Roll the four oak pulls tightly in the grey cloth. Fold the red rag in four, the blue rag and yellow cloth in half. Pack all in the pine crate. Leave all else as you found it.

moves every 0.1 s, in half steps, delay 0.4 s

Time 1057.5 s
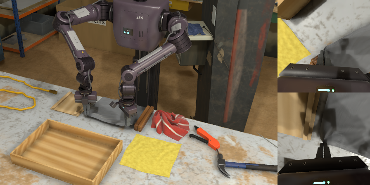C532 R439770626500600501600500498002e406660682 L494770604500600500450500587002e554659625

R489504473 L491504473
L499500492500502500500
R502498504
hold
R500498502
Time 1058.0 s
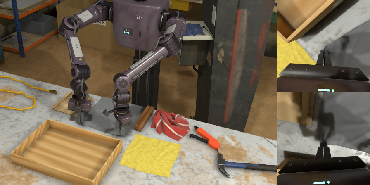C532 R433773612501600501599500489002e416665676 L488773590500600500455500589002e543664626

L502500502
L502502502
L502502504
hold
hold
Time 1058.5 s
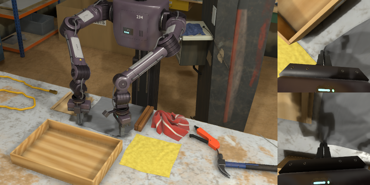C532 R433773612500600501599500489002e417666675 L488773590500600500456500590002e542665627

hold
R493502493500504500500 L493500493
R484504482500508500500 L486504483
R481504476498508500500 L484506482
R481504476498508500500 L484504482498500500500
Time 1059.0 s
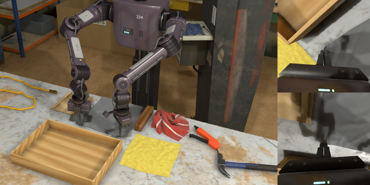C532 R433773612500600501599500489002e417666675 L488773590500600500456500590002e542665627

R481504478500508502500 L484502480
R483504478500506502500 L484504482e456536519
R486508480 L488508481
R490510481 L492510481
R497506490 L497504488
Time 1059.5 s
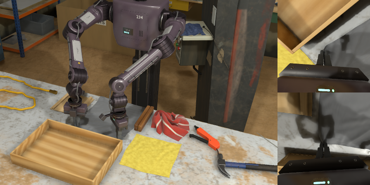C532 R428774605500600501598500482002e423670672 L483775584500600500456500590002e534669629

R500500500498502500500
hold
R501496508500500500500
hold
hold
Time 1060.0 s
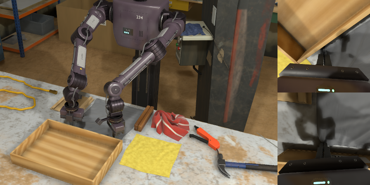C532 R426777600500600500598500480002e432676670 L481777580500600499456501590002e526675633

hold
hold
R501498510
R500498514 L505494507
hold
hold
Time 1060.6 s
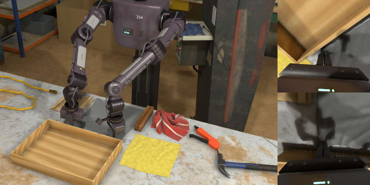C532 R426777600500600500598500480002e432676670 L481777580500600499456501590002e526675633

L503498506
hold
L503498506500500500518
L503500506
L503502506
L503500506
hold
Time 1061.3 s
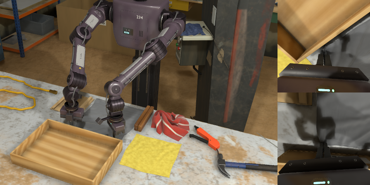C532 R426777601500600500598500480002e430675670 L481777580500600499456501590002e527674632

hold
hold
L505478507
L505454509
L507440509
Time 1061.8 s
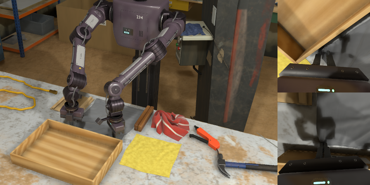C532 R426777601500600500598500480002e430675670 L481777580500600499456501590020e527675633

L507442509
L505460507
L503484506
hold
hold
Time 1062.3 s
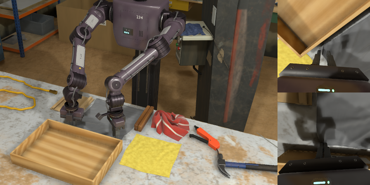C532 R426777601500600500598500480002e430675670 L481767581500600499456501590020e533666629

hold
hold
L502498504
hold
hold
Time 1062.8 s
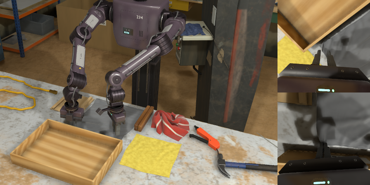C532 R426777601500600500598500480002e430675670 L481764582500600499456501590020e533665629

L528496533500484500534
L553492562500466500500
L565488571500462502500
L565488573500462500500
L563488573500462500500
L561490572500462500500
L559490572502462500500
L559490574502462500500
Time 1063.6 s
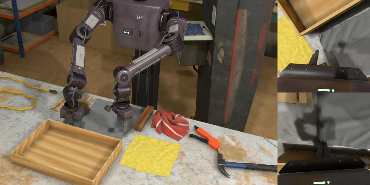C532 R426777601500600500598500480002e430675670 L492763594500600499437500577048e555662625

L563490573500462498500
L556490566500464500500
L533494542502478500500
hold
L500500502
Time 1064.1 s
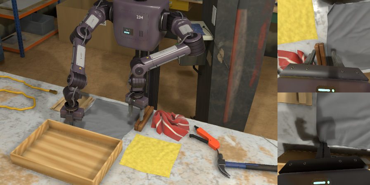C532 R426777601500600500598500480002e431675670 L509760613500600499413500549054e578662628

hold
hold
hold
L507522529500498500500
L514548551
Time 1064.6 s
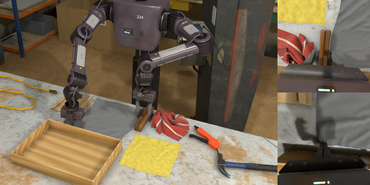C532 R426777601500600500598500480002e431675670 L515759620500600500407500537054e583663629

L512562537
L504560514
L500550504
L498534502
L498516502
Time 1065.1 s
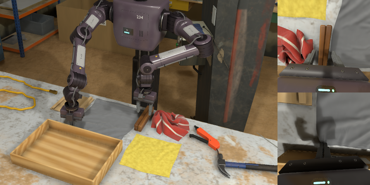C532 R426777601500600500598500480002e431675670 L517765625500600500407500537054e584666630

L500504502
hold
L500498502498500500494
hold
hold
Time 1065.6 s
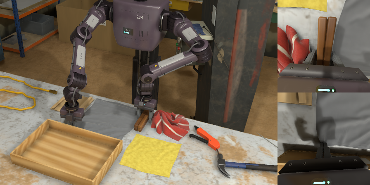C532 R426777601500600500598500480002e431675670 L517777627500600500407500537054e582672629

hold
hold
L500498502500500500494
hold
L498498502500500500494
